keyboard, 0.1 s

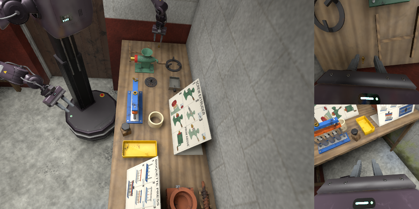R -381 946 557, 66 71 -25, -36 0 -93, 31. L 129 1031 1322, 0 100 0, -99 0 16, 44. Base. Camera 1162, 10 83 54, 99 -12 0

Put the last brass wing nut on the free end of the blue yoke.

L> d4 f14 w15 q1
